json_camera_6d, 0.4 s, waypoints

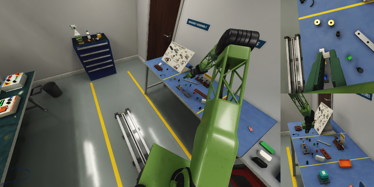R 527 -188 1153, -27 20 94, 86 -39 33, 14. Base. Camera 892, 0 -65 -76
{"arm": {"position": [0.527, -0.188, 1.153], "rotation": [-0.437, -0.897, 0.064, 0.856, -0.394, 0.334], "gripper": 0.014}, "base": [0.000, 0.000, 0.000]}

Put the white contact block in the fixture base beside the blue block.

{"arm": {"position": [0.536, -0.102, 1.124], "rotation": [-0.418, -0.905, 0.077, 0.871, -0.375, 0.318], "gripper": 0.000}, "base": [0.000, 0.000, 0.000]}
